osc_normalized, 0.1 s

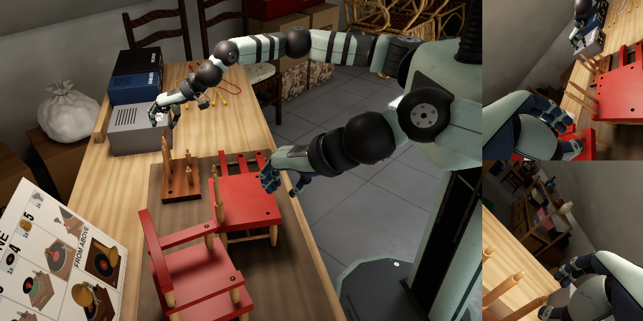R 746 -292 176, 32 -3 -95, 94 -12 33, 36, tips 12 15 104, 20 64 106, 5 64 106, -8 34 55. L 520 187 285, 15 -14 -98, -70 68 -21, 20, tips 13 -23 105, 18 -56 106, 4 -56 105, -10 -56 102. Base. Camera 663 666 714, -11 -80 -59, -98 18 -6

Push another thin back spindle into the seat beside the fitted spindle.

[-0.004, -0.004, -0.061, 0.000, 0.000, 0.000, 0.25, -0.001, 0.035, 0.000, 0.000, -0.032, 0.000, 0.000, -0.027, 0.000, 0.000, 0.000, 0.000, 0.000, 0.000, 0.000, 0.000, 0.000, 0.000, 0.50, 0.000, 0.000, 0.000, 0.000, 0.000, 0.000, 0.000, 0.000, 0.000, 0.000, 0.000, 0.000, 0.000, 0.000, 0.000]
